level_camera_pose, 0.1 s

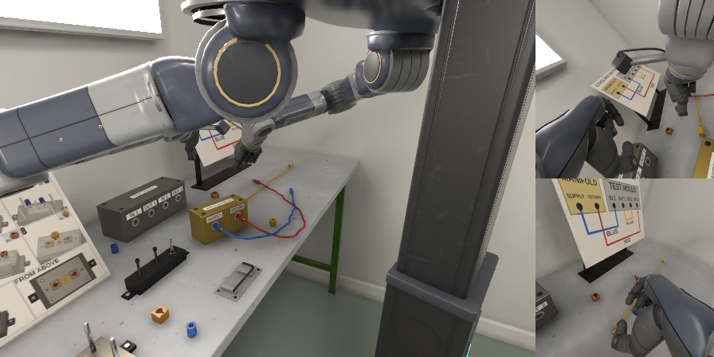R -108 310 913, -43 89 13, 16 -7 99, 16, tips 17 25 107, 17 69 108, 6 44 74, -10 40 66, -22 39 60. L -201 220 796, -10 85 52, 2 52 -85, 16, tips 17 -26 107, 17 -69 108, 6 -44 74, -10 -40 66, -21 -39 60. Base. Camera 1324, 0 36 93, 100 0 0
R473578478457589513516493599016t500500500i500500500m500500500r500500500l500500500 L450555449490585552502552415016t500500500i500500500m500500500r500500500l500500500 B500500500

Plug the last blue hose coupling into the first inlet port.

Ri500501500 L450555449489585552502552415016t500501500l501500499 B517449510
